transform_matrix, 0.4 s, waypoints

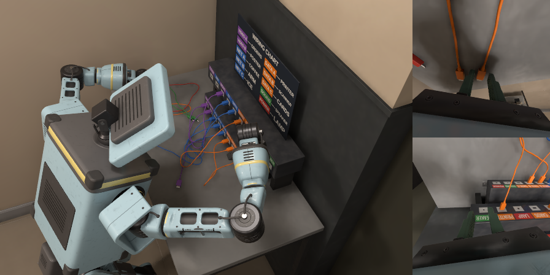R 555 -263 234, 35 1 -94, 1 100 1, 30. L 424 485 22, -21 26 -94, -77 -64 0, 30. Base. Camera -188 -888 1388, 42 53 -74, 79 -61 1
right matrix: -0.936 0.014 0.350 0.555 0.018 1.000 0.006 -0.263 -0.350 0.012 -0.937 0.234; gripper: 0.030
left matrix: 0.603 -0.768 -0.214 0.424 -0.723 -0.640 0.260 0.485 -0.337 -0.002 -0.941 0.022; gripper: 0.030
base: 0.000 0.000 0.000

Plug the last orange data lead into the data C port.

right matrix: -0.936 0.014 0.351 0.555 0.018 1.000 0.006 -0.263 -0.350 0.012 -0.937 0.234
left matrix: 0.598 -0.774 -0.210 0.424 -0.728 -0.634 0.262 0.485 -0.336 -0.004 -0.942 0.014; gripper: 0.000
